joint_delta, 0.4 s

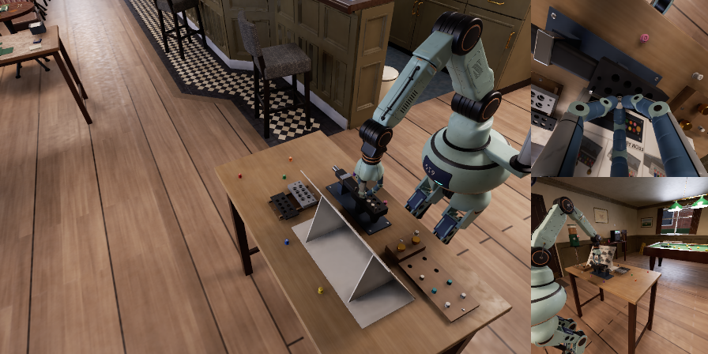R joints -7 24 106 -2 42 -84, 460 60 121, 1 0 -100, -4 100 0, 7, tips 0 -11 146, 10 6 146, -9 6 146. Torso joints 277. Base. Camera 1058 739 1003, -24 -70 -67, -92 39 -8

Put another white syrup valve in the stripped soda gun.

R500510503500488500493t500508496i489495494m511493494
